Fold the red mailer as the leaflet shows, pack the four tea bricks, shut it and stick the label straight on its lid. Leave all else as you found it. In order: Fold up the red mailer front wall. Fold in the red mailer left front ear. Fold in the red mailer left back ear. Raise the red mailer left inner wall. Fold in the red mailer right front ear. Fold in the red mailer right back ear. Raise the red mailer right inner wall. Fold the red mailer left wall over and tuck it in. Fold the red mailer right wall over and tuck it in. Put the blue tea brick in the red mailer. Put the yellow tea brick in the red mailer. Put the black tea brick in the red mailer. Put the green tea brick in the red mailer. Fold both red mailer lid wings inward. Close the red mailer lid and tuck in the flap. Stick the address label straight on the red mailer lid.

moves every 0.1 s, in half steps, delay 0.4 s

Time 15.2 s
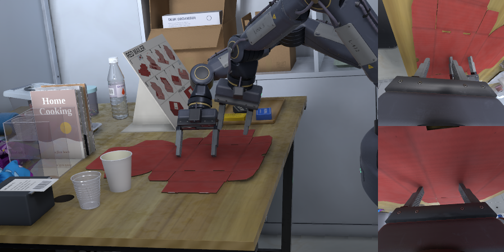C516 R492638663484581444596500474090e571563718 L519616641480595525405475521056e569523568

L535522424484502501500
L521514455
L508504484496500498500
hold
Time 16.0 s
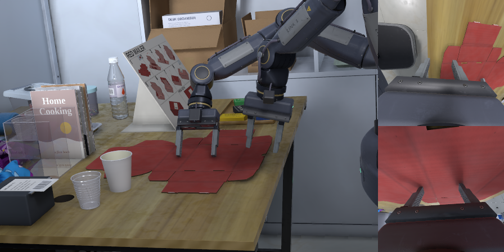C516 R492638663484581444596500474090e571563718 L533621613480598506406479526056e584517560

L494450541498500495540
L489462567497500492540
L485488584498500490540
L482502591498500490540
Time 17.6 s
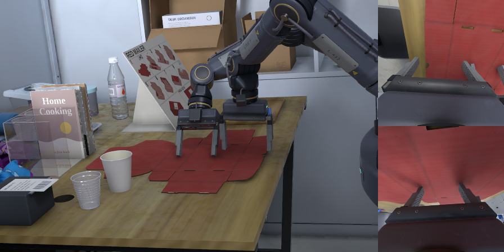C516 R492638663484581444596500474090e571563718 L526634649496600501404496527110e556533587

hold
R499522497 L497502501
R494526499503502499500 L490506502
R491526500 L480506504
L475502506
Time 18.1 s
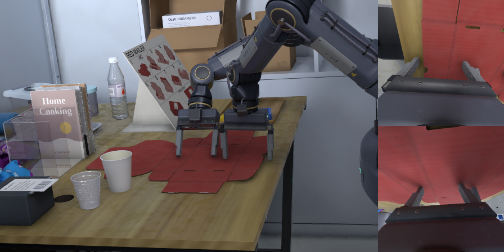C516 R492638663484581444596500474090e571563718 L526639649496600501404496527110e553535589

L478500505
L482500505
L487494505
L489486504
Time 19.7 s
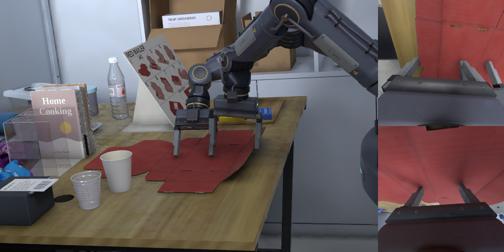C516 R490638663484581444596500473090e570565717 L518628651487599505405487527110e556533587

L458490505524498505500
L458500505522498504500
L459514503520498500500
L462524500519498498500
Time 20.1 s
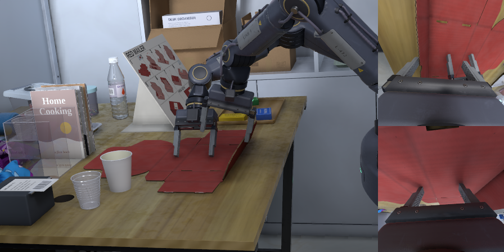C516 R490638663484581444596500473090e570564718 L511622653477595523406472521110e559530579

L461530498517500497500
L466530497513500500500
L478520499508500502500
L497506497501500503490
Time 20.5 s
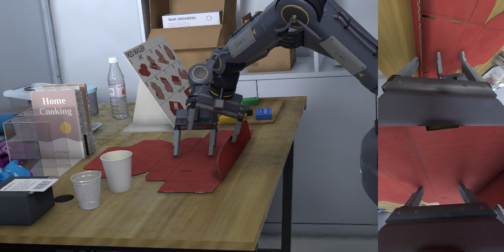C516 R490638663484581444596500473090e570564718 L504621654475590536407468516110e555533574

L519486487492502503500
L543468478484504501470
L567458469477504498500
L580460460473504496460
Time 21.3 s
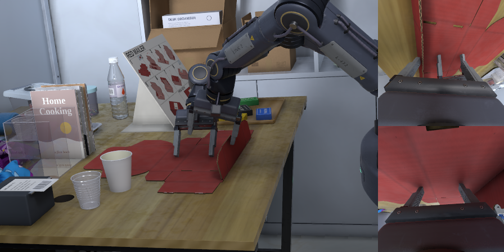C516 R490638663484581444596500473090e570564718 L503622651480590539405471516105e557533570

L543516416483500499500
L540520419482500501500
L538522418482500501500
L533522425485500500500
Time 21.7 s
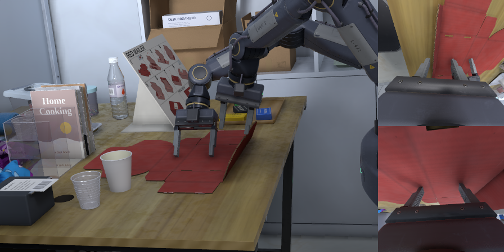C516 R490638663484581444596500473090e570564717 L520615637480595522406475522055e570523566

L520514452491500500500
L510504483
hold
hold
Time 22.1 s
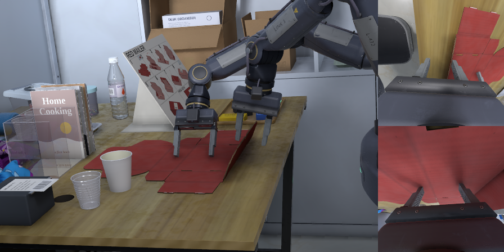C516 R490638663484581444596500473090e570564717 L528620620480597510406478525055e579519561

L494524499498502499500e473512501
L487550499
L488566501500502500500
L489568504
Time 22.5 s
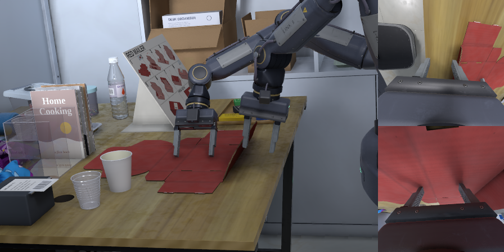C516 R490638663484581444596500473090e570564717 L531621614480598506406479526055e582519560

L474544508
L457514513
L450500517
L449498520
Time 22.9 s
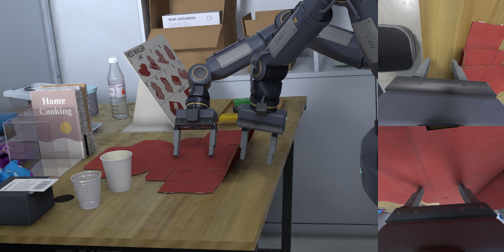C516 R490638663484581444596500473090e570564717 L529631614480598506406480527055e574522562

L450500527
L452500537
L465498548
L478498556501500503497
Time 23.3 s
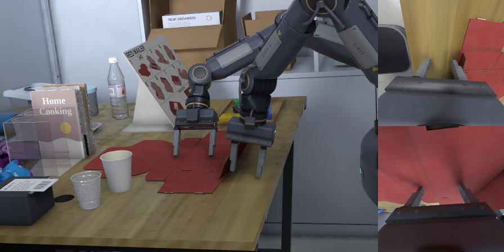C516 R490638663484581444596500473090e570564717 L521636616480598506406480527055e566527565

L497498558
L509498553500500500489
L515498544
L517498534500500500479
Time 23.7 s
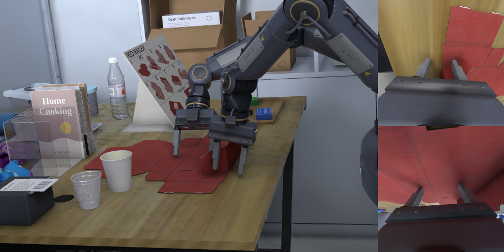C516 R490638663484581444596500473090e570564717 L511636624481598506406480527055e558531570

L518498524
L518498517500500500490
L516498514
L513496510500500500490
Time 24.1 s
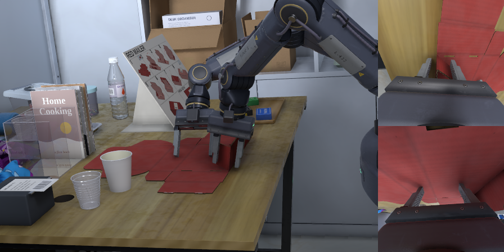C516 R490638663484581444596500473090e570564717 L512636635480598506406479527044e556533577

L513496506
L512496503
L508498502500500500497
L506496501501502498511
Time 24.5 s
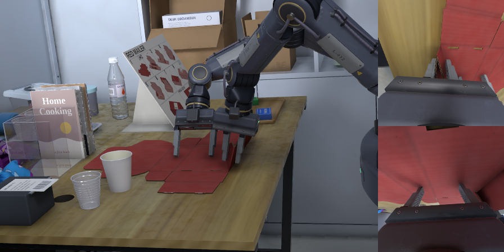C516 R490638663484581444596500473090e570564717 L515636640480598506406479527024e556532580

L505482498501502498500
L503466497501500498523
R503518497 L500458496
L497454492500500500508
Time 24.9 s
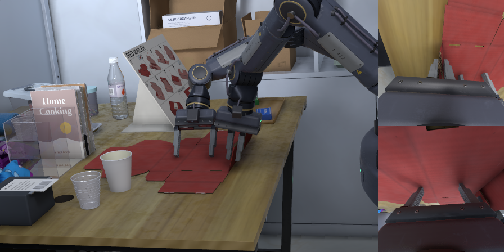C516 R490638663484581444596500473090e570564717 L516635641479598505406478527013e557532581

L496448489
L491448487501498498516
L474462484502486496500
L461484480503470495500
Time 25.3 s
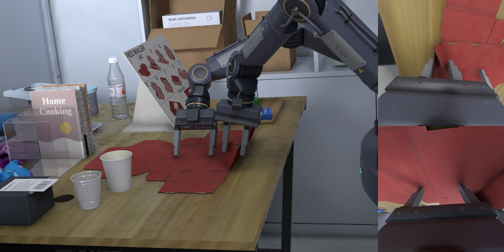C516 R490638663484581444596500473090e570564717 L517630640480598506406479527037e559529579

L456494480503464493500
L453494478503462493500
L452492480503464495500
L455494479503462495500
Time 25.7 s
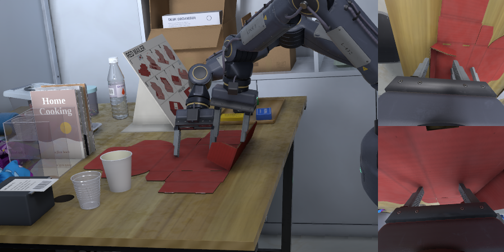C516 R490638663484581444596500473090e570564717 L514619637480598506405480522060e563527575

L455494479503462495500
L455494479503462495500e476522504
L454492481504462495500
L454492481504464495500
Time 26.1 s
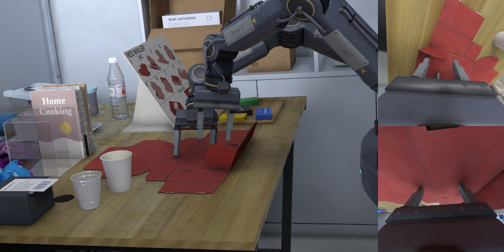C516 R490638663484581444596500473090e570564717 L504618633484599503401485495060e559530576

L451494482503464495500
L452498489503464493500
L450502494503462493500
L450506499504462495500
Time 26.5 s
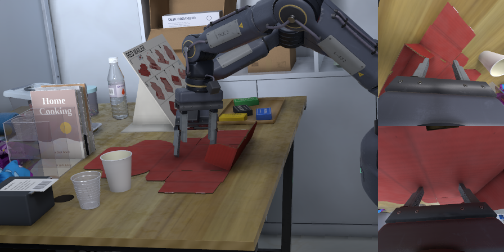C516 R490638663484581444596500473090e570564718 L493617629488599502406489466060e555534577

L454512505503464497500
L456516510503464495500
L456520515503462493500
L459524516503462495500
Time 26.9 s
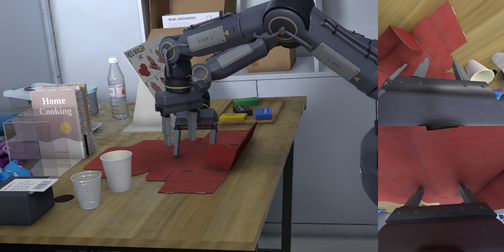C516 R490638663484581444596500473090e570564718 L482616626493600502419496441060e549540581

L466530515503464495500
L474538512504464495500
L486548507504462495500
L497548501503466495500
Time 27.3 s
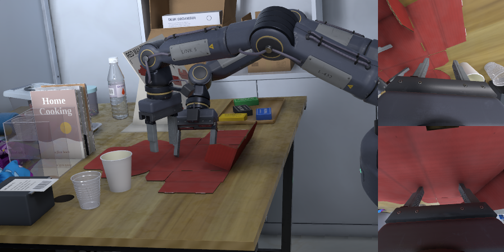C516 R490638663484581444596500473090e570564718 L472620628497600503439501421060e542551589

L502528501502480496500
L500508500
L501500498
hold
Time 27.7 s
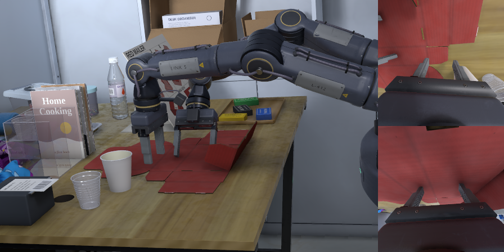C516 R490638663484581444596500473090e570564718 L466628631501600505464505407060e537562595

L503502499
R498522499502500496500 L502520501
R494526499501502494500 L502538501
R492526498 L504538502
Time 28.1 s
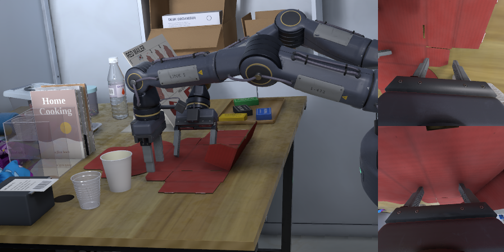C516 R490638663484581444596500473090e570564718 L466632631502600506472506404060e536564595

L504526506
L505512518
L508502526
R501526498501500494500 L506494520
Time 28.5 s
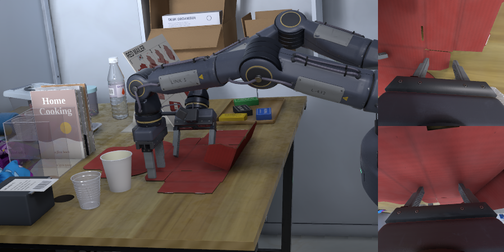C516 R489638663484581444596500472089e569565717 L467637631502600506472506404060e536566595

L507488519
L507480519504500500500
L508476521
L509472524507500499500
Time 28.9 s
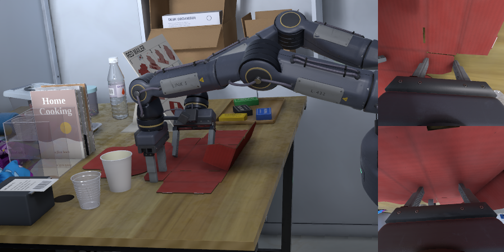C516 R489638663484581444596500472089e569565717 L467639633501600504472505404062e536567597

L509468528511502496500
L511466534516502494500
L514466537520500494500
L516470542526500492500
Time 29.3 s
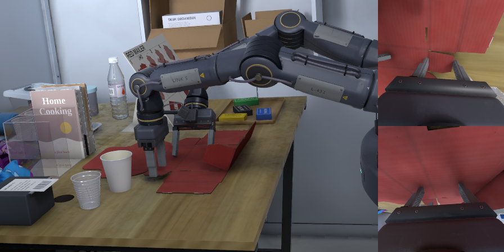C516 R489638663484581444596500472089e569565717 L467635633501600504473504404062e536565597

L517474545527502490500
L517480550527502490500
L516488551524502491500
L517498550521500492500
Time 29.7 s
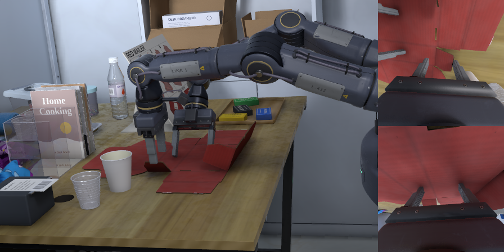C516 R489638663484581444596500472089e569565717 L468627638503599513473513405062e537563597

L516508547518500495500
L515520544515500496500
L513530539513500495491
L510542531516500494500
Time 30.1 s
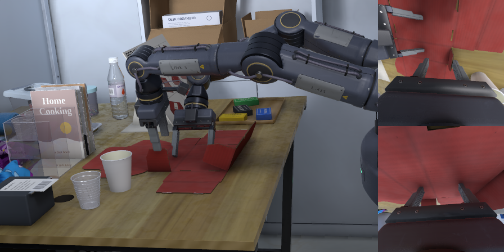C516 R489638663484581444596500472089e569565717 L471621646508596528474529408060e537563596

L508534526518500495480
L504536515518500495500
L504536511515502496500
L502532505
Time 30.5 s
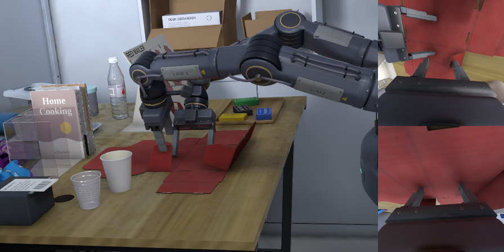C516 R489638663484581444596500472089e569565717 L474624655511592537475539411060e536565597

L502524501503500499500
L502514501
L501502498500500500510
L499476493490500502500
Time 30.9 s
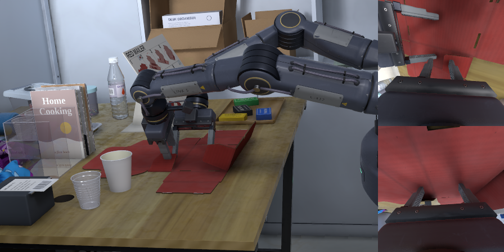C516 R489638663484581444596500472089e569565717 L475632659514587547476549416040e534569593

L496446485480500504530
L495424482474500508500
L496426476472500509540
L504436458477500507540
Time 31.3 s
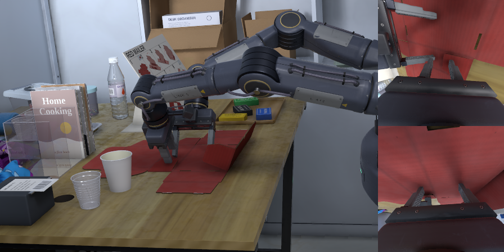C516 R489638663484581444596500472089e569565717 L475634659514587547476549416040e534570593

L513454438482500505527
L524484421485500504500e521436437
L533508414485500504500
L537520411487500505500
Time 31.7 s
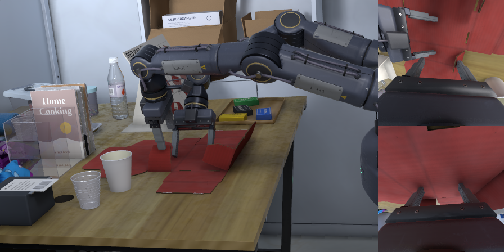C516 R489638663484581444596500472089e569565717 L474621655509594532474533409083e537564599

L537524411488500503500
L535528410486500502500
L531534415486500502500
L518552429485500504500
